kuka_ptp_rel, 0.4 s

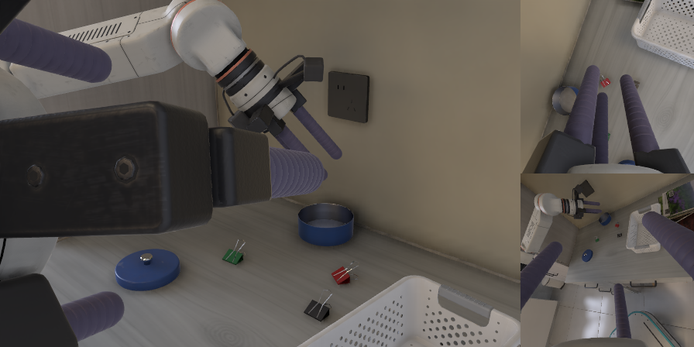R joints 127 50 68 139 51 20 45, 455 85 400, 35 86 -36, 93 -32 16, 116. L joints 144 104 45 111 57 73 -23, 589 551 225, 64 -5 -77, -21 -97 -11, 34. Torso joints 701. Camera 501 -127 487, 0 93 -37, 100 -2 -4

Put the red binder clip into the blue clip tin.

R: PTP_REL {A1 0.02, A2 0.06, A3 0.02, A4 0.08, A5 -0.03, A6 0.03, A7 0.01}
L: PTP_REL {A1 -3.63, A2 -14.78, A3 -12.07, A4 -12.43, A5 9.77, A6 -11.57, A7 1.41}
